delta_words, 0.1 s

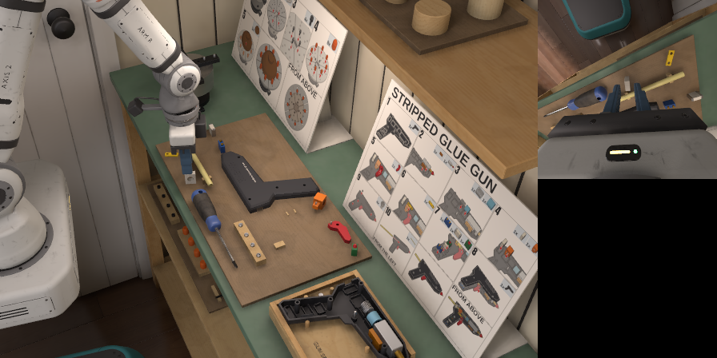R -166 972 1055, 0 100 0, -8 0 100, 24. Base. Camera 1035, 0 69 72, 100 0 0

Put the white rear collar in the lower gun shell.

R left 1 down 9 ccw 1 tipleft 1 B500500500
